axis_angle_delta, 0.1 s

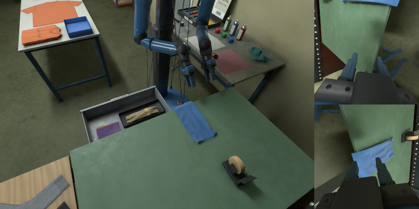R 446 -71 273, 66 4 -75, 75 -3 66, 45. L 446 79 274, 67 -5 -74, -74 -4 -67, 45. Base. Camera 1028 -598 1007, -56 28 -78, 42 91 2

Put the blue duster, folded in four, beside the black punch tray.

right position: -0.4 -0.5 0.1; rotation: 0.87 -0.50 0.05 0.4
left position: -0.4 -0.5 0.2; rotation: 0.85 -0.53 0.05 0.5
base: -0.9 -3.2 -0.1
